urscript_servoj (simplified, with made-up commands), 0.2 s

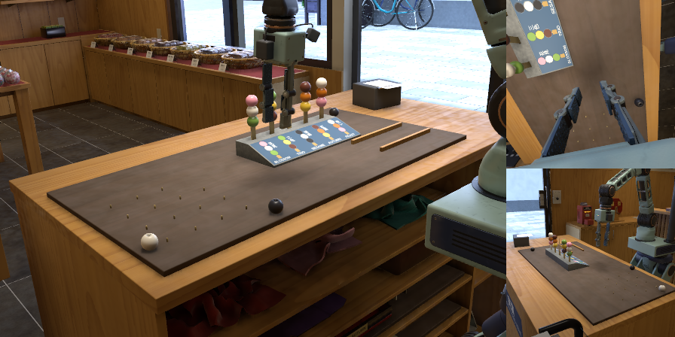R joints -15 17 1 100 -1 58 103, 502 129 160, 8 1 -100, -100 -6 -8, 41. Torso joints 300. Base. Camera -357 881 468, 73 -58 -35, -63 -77 -5
servoj([-0.2557, 0.3034, 0.0173, 1.7415, -0.0147, 1.0161, 1.7910])
rq_move(180)
set_torso([0.300])
set_base([0.000, 0.000, 0.0000])

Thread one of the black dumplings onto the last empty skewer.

servoj([-0.3733, 0.2927, 0.0369, 1.8132, -0.1083, 0.9958, 1.9133])
